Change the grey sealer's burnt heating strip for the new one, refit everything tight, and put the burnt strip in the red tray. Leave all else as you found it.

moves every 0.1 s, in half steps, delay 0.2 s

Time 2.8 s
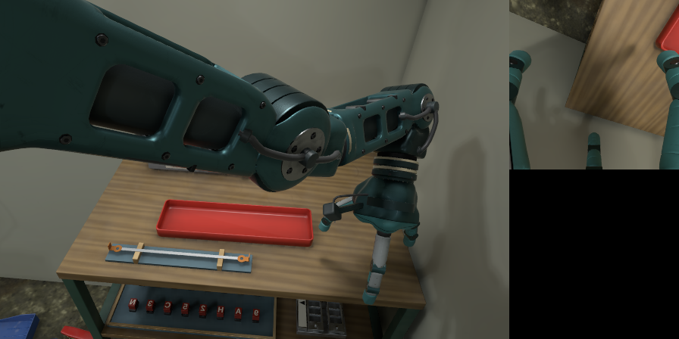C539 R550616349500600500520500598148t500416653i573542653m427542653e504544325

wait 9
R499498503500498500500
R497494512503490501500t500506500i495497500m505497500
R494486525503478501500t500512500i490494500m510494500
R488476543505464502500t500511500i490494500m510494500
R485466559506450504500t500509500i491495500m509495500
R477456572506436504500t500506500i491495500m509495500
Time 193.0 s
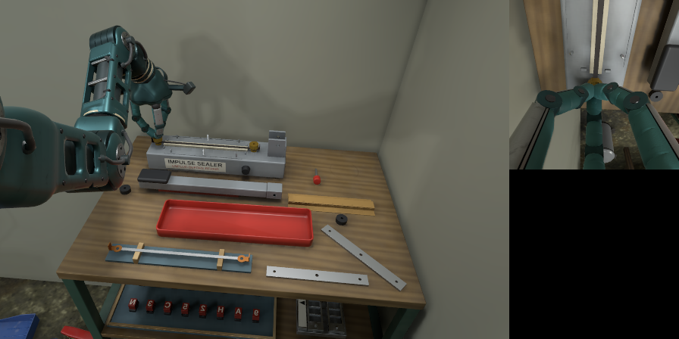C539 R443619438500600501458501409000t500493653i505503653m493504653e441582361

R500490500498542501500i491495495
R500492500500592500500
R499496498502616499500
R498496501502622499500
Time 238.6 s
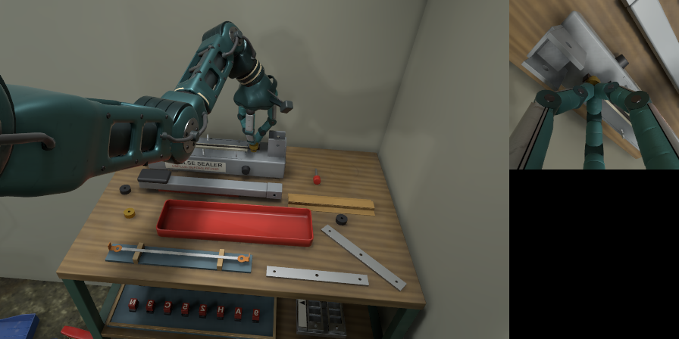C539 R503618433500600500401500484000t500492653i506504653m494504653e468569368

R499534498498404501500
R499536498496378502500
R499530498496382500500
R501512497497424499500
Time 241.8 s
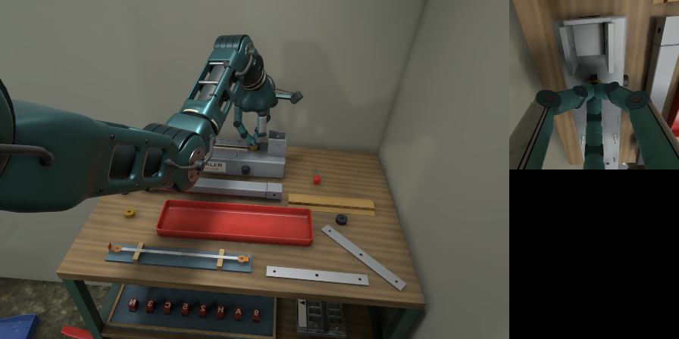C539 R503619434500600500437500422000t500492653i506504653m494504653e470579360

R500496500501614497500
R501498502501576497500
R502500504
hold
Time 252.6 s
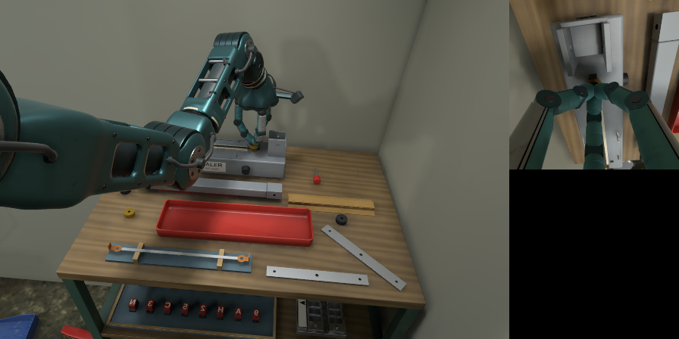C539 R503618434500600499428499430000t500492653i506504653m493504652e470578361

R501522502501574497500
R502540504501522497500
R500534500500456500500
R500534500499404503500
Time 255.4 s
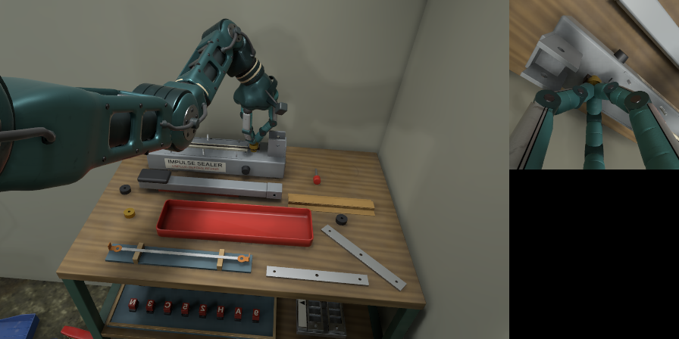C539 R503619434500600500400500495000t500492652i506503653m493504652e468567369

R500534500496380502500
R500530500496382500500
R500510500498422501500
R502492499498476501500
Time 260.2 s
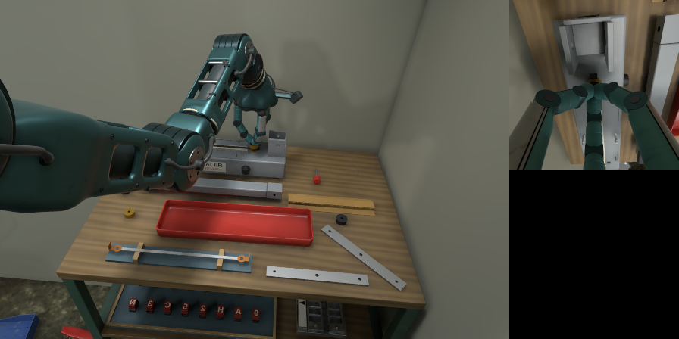C539 R503619434500600500436500423000t500492652i506503653m493504653e470579361

R498500501502614499500
R501520502501576497500
R502540504499522498500
R500536500500456500500t500504498i494497497m506497497
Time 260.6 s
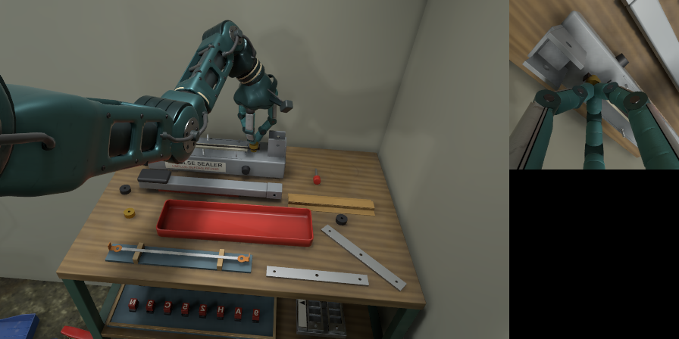C539 R503618434500600500401500485000t500492653i506503653m493504653e468569368

R499536498499404503500i495497497m505497497
R499536498496380502500t500506497i492495496m508495496
R500530500496382500500t500507497
R502510499497424499500
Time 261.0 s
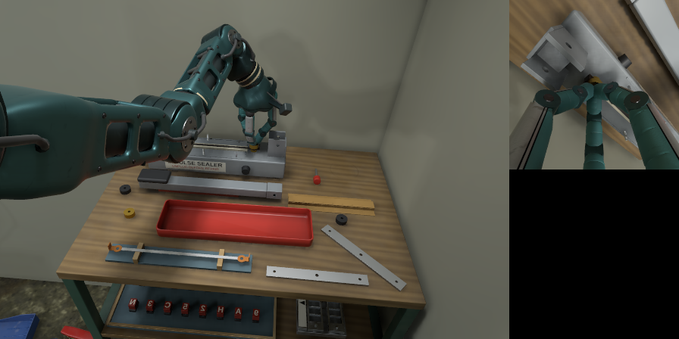C539 R503619434500600502406501466000t500492652i506503652m494504652e468572366

R502492499500476500500
R502488499500542500500
R500490500500592500500i491495495m509495495
R497494499502618499500
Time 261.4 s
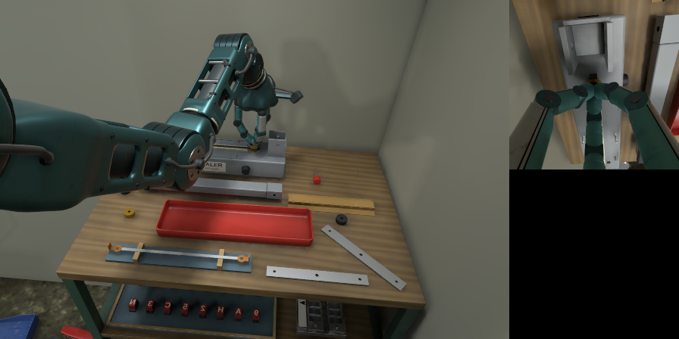C539 R503619434500600500436500423000t500492653i506504653m493504653e470579361

R498500501502614499500
R501522502502574499500
R502540504500522500500
R500536500500456500500
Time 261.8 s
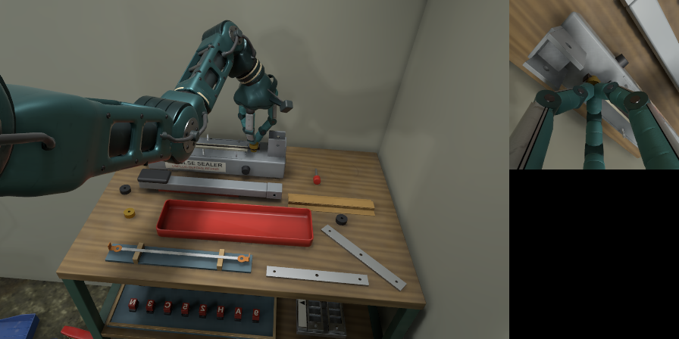C539 R503618433500600500401500485000t500492653i506504653m493504653e468569368

R500536500498404501500
R500536500496380500500
R500532500496382500500
R502512499498422501500
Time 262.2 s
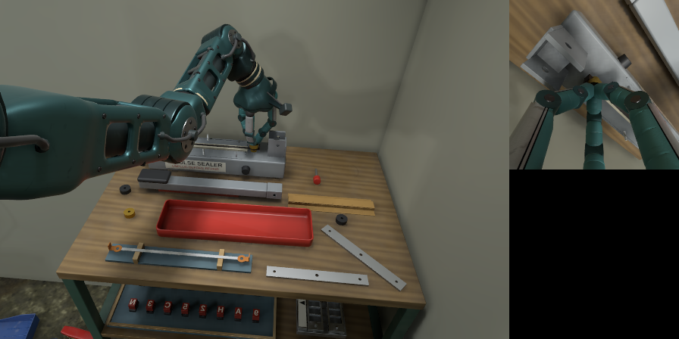C539 R503619434501600502406501466000t500492653i506503652m494504653e468572366

R502492499500476500500
R500488500500542500500
R498490501500592500500
R497494499500618500500
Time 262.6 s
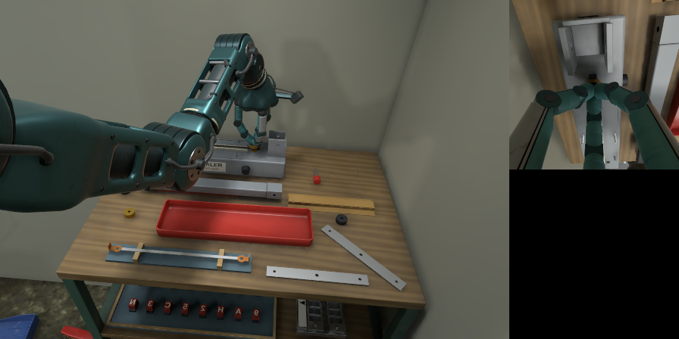C539 R503619434500600500436500423000t500492653i506504653m494504653e470579360

R498500501502614499500
R502522504501574497500
R503540503501520497500
R500534500500456500500
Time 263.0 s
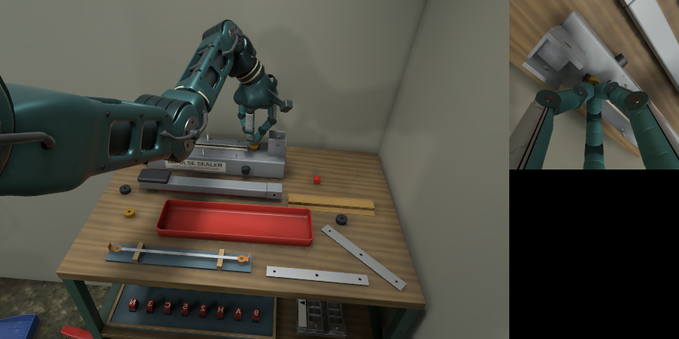C539 R503617433500600500401500486000t500492653i506504653m494504653e468569368

R499536498499406503500
R499536498496380502500
R501532497496382500500
R502512499497422499500
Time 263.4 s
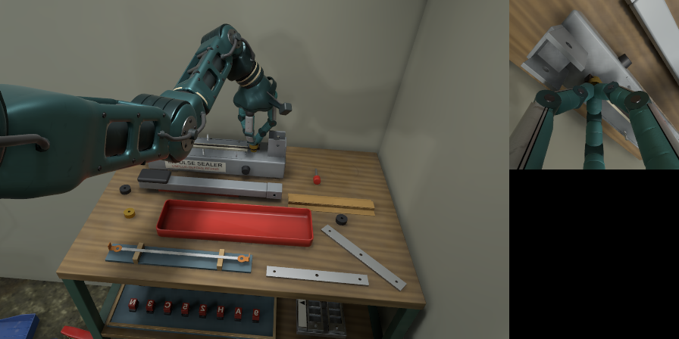C539 R503619434501600501406501467000t500492653i506503652m494504653e468572366

R502492499498476501500
R502488499498542501500
R500490500502592499500
R497494499502616499500
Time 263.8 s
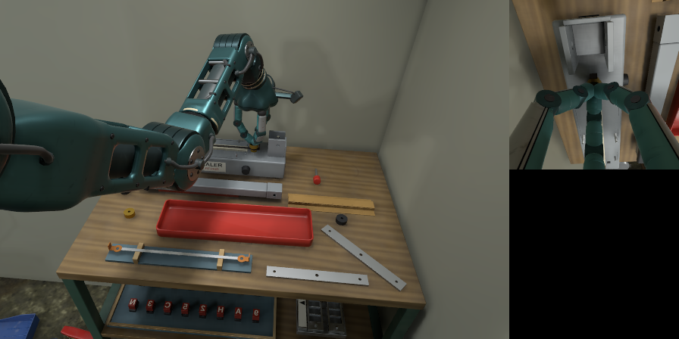C539 R503619434500600500436500423000t500492653i506504653m494504653e470578361

R498500501502614499500
R501520502501574497500
R501542502501522497500
R501536502500456500500
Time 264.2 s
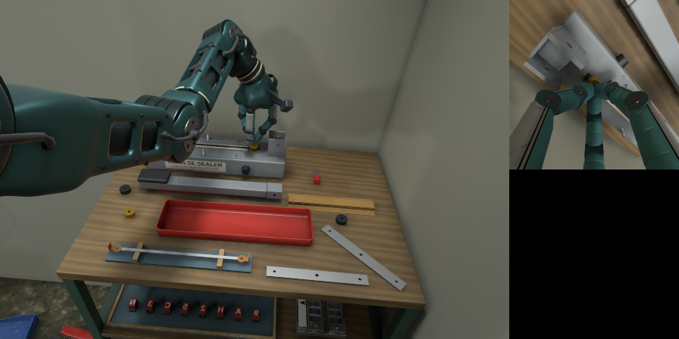C539 R503617434500600500401500485000t500492653i506504653m494504653e468569368

R500536500497406503500
R500536500496380502500
R500532500497382499500
R500512500497422499500
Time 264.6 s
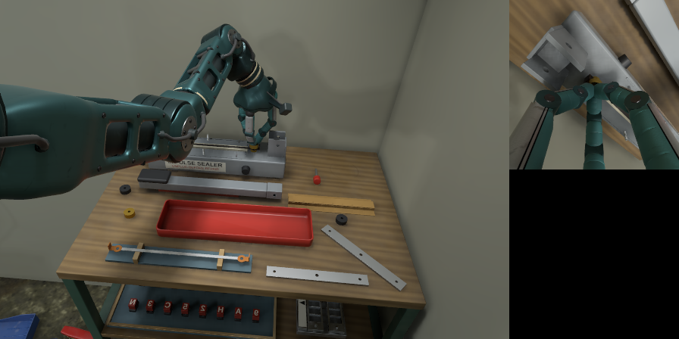C539 R503619434501600501406501467000t500492653i506503652m494504652e468572366

R502492499498476501500
R502488499499542503500
R500490500502592499500
R496494500502618499500
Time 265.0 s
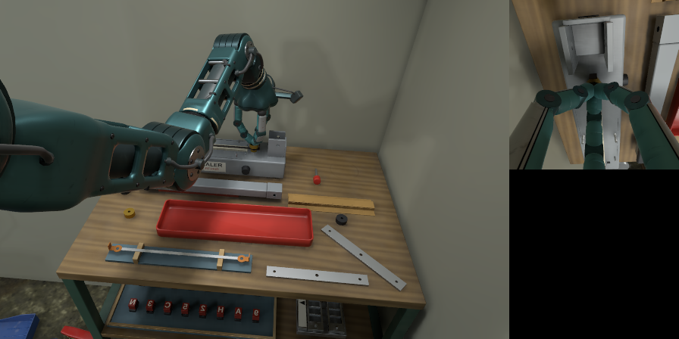C539 R503619434500600500436500423000t500492653i506504653m494504653e470578361

R498496501502614499500
R502498504501574497500
R502500504
R500500500500504500500
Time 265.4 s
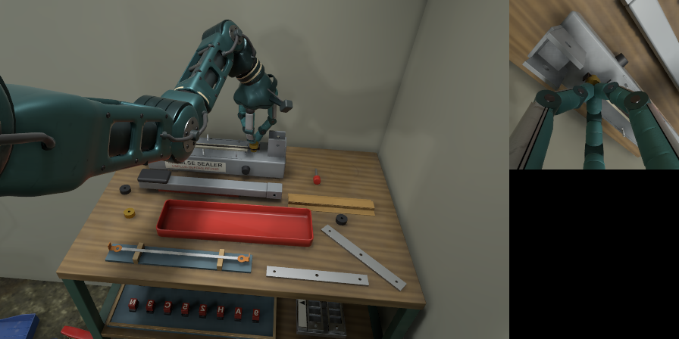C539 R503617434500600500401500486000t500492653i506504653m494504653e468569368

Rt500504498i494496497m506497497
R499504498
R500524500
R500542500500492500500
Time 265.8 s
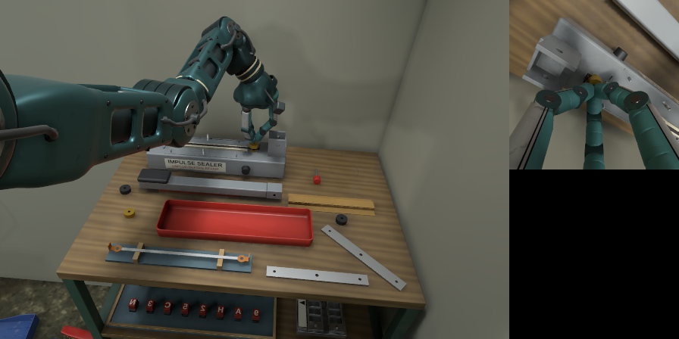C539 R503617434501600500400501498000t500492653i506504653m493504653e467566370

R500536500500452500500i495497497m505497497
R500536500496406502500t500504498
R500536500496380502500t500506497i492495496m508496496
R500530500496384500500
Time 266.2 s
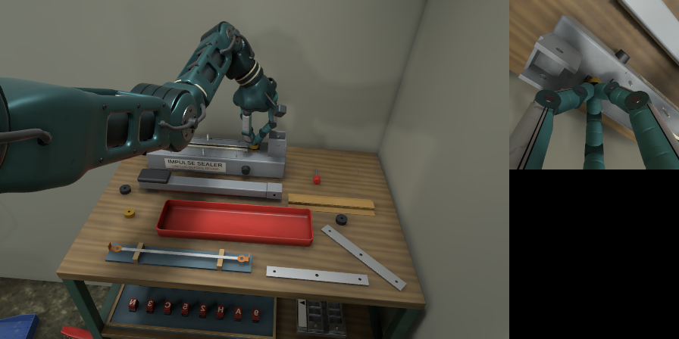C539 R503619434501600502401501485000t500492653i506503653m494504653e468569368

R502510499497424499500
R502492499498476501500t500506497i491495496m508495496
R500488500499542503500
R498488501500594500500
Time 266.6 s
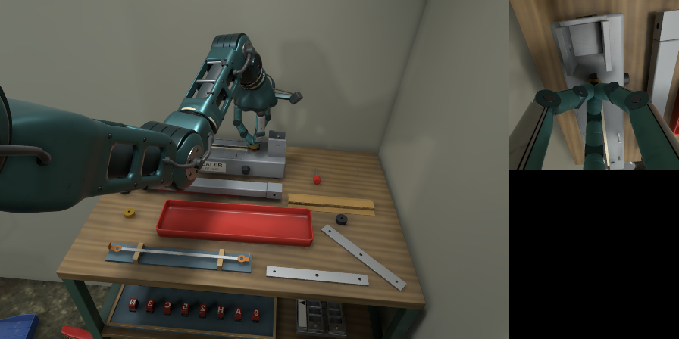C539 R503619434501600500436501423000t500492652i506503653m494504652e470579361

R497494499502618499500
R498500501501616497500
R501522502501574497500
R502540504499522498500
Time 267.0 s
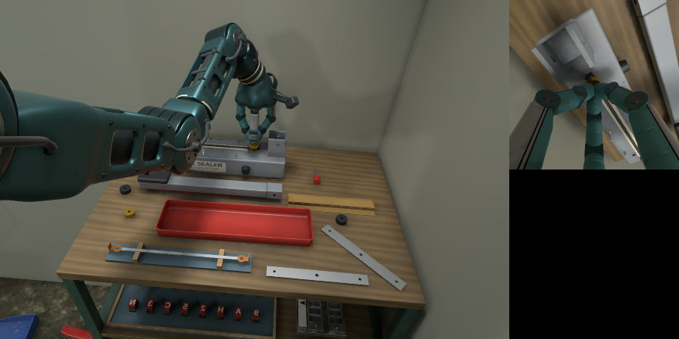C539 R503617434500600500406500466000t500492652i506503653m493504653e468573366

R500536500500456500500t500504498i494497497m506497497
R499536498499406503500
R500534500496378502500t500506497i492495496m508495496
R502530499496382500500t500507497
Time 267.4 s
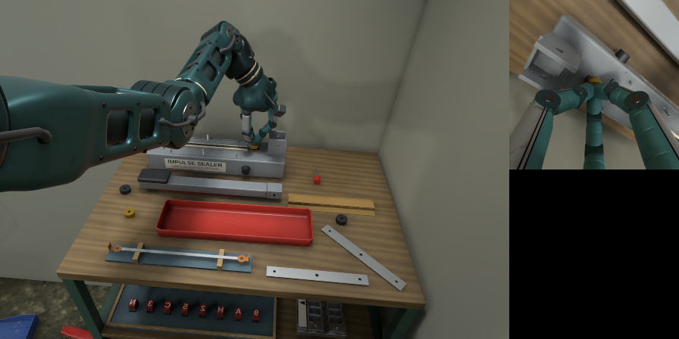C539 R503619434501600501401501486000t500492652i506503652m494504652e467568369

R502510499497422499500
R502492499498476501500
R502488499500542500500
R500488500502592499500i491495495
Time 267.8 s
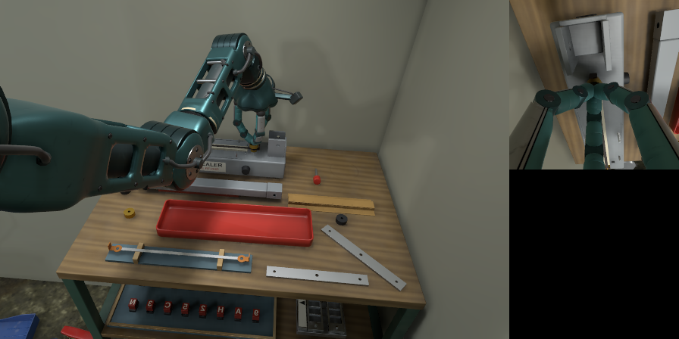C539 R503619434501600500436501423000t500492653i506503653m494504653e470578361

R497494499502618499500
R498500501502616499500
R502522504502574499500
R502540504500520500500
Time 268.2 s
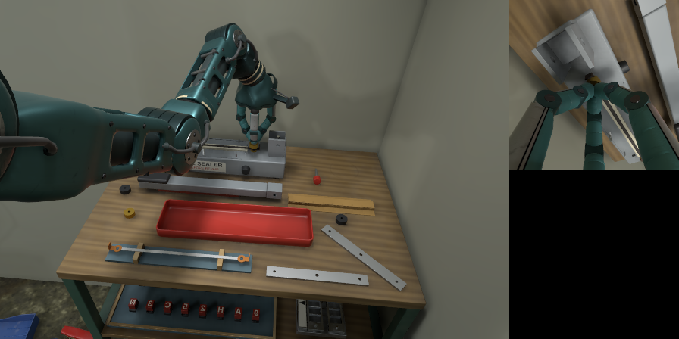C539 R503617433500600500406500466000t500492653i506504653m493504653e468573366

R500534500498456501500
R499536498498406501500
R499536498496380500500
R499532498496382500500
